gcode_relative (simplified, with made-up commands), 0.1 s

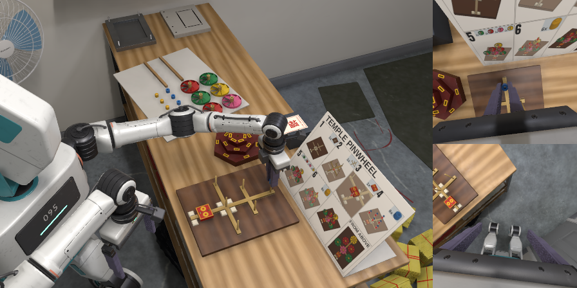R 372 32 236, 0 0 -100, 0 -100 0, 128. L 571 504 87, 5 5 -100, 74 -68 0, 17. Base. Camera 782 -337 1160, -31 62 -73, 90 44 0

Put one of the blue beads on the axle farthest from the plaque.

T2 G91 G1 X-0.4 Y-0.2 Z-8.3 A0.0 B0.0 C0.0 S0.0
